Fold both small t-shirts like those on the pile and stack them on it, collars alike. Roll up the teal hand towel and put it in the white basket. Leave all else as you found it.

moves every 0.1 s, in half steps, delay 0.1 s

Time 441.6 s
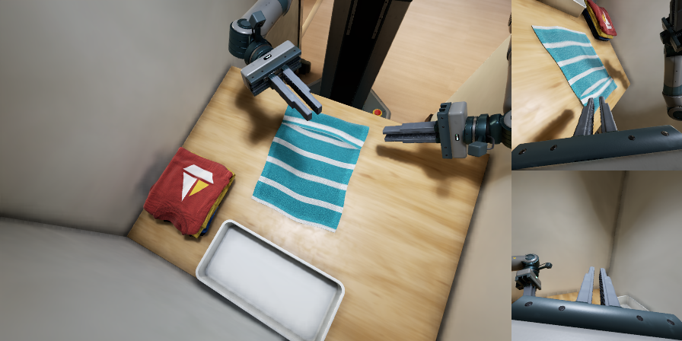C569 R514618321555493417416500445013e506644454 L566674334422556529465424554013e652639393

R460406466456548488500e502500501
R451428469467550487500e502500501
R448454472479550488500e502500501
R447478474489550489500e502500501
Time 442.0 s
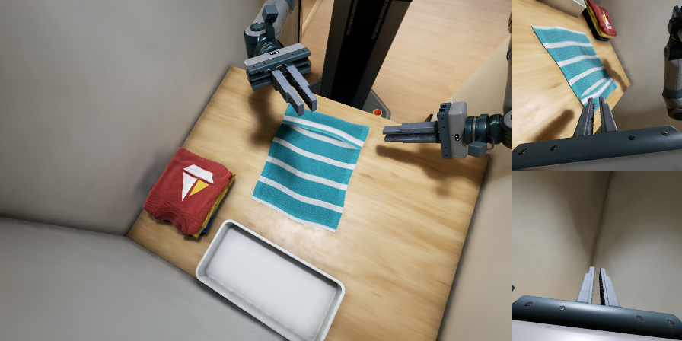C569 R508601314530465411405493470013e505644455 L566674334422556529465424554013e652639393

R451500475499548489500e502500501
R454520477507546491500e502500501
R462536480516540492500
R471550482522536494500
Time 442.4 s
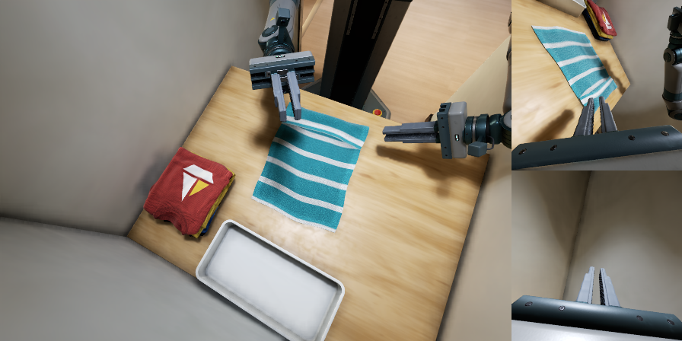C569 R500600310505463407400498495013e505644455 L566674334422556529465424554013e652639393

R478558486525530497500e502500501
R486562489527526498500e502500501
R492562494527520498500e497500500
R498560496527516498500e494500501
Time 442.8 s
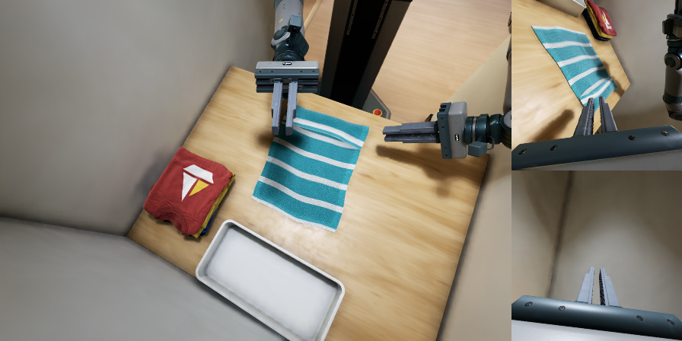C569 R497609307489475404401500511013e506644455 L566674334422556529465424554013e652639393

R498554499524512498500e494500501
R503544500520508500500e494500501
R502534501514506501500
R503522502510502500500
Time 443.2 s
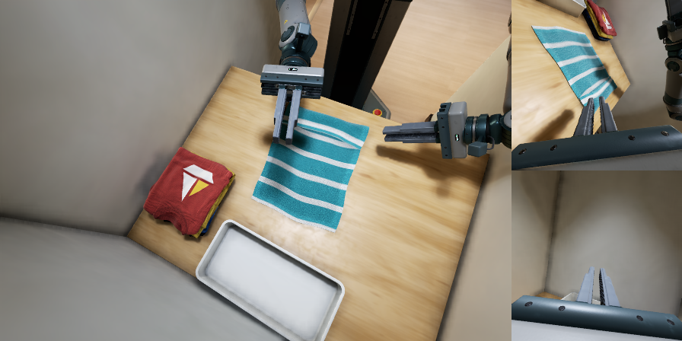C569 R497618307483487402402498517013e506644456 L566674334422556529465424554013e652639393

hold
R500504503503500500500
hold
hold
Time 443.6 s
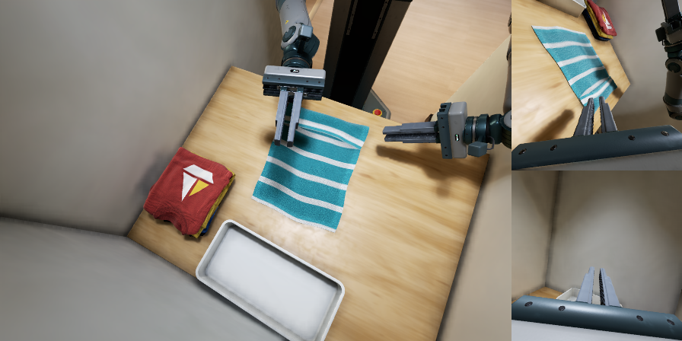C569 R497620307482491402402498518013e505644456 L566674334422556529465424554013e652639393

hold
R499500502
R494504498503502502500
R486514492506504505500
R476530482512508507500e497504478
R465546473520512510500e499504466
R454564464527516514500e497506455
